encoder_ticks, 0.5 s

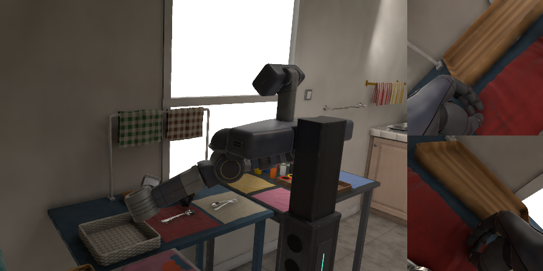R joints 10 65 -93 74 30 -63 68, 561 40 14, 3 -1 -100, 98 18 3, 2, tips 16 42 122, 24 59 124, 6 57 124, -10 40 65, -21 39 58. L joints 62 65 -99 87 48 -44 28, 562 266 14, 4 -1 -100, -98 17 -4, 2, tips 15 -41 122, 24 -58 125, 6 -58 124, -10 -40 65, -21 -39 58. Torso joints 564. Base. Camera -689 894 706, 78 -59 -22, -59 -80 4
2161,2784,994,2896,2385,1332,2823,2,16,42,122,24,59,124,6,57,124,-10,40,65,-21,39,58,2751,2789,918,3033,2591,1550,2366,2,15,-41,122,24,-58,125,6,-58,124,-10,-40,65,-21,-39,58,564,0,0,2048

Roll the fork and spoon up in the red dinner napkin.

2169,2780,991,2913,2379,1323,2829,0,15,43,124,24,53,125,6,50,125,-10,40,66,-21,39,60,2764,2786,914,3046,2585,1547,2368,0,20,-76,102,20,-38,116,4,-39,115,-10,-40,63,-20,-39,56,564,0,0,2048
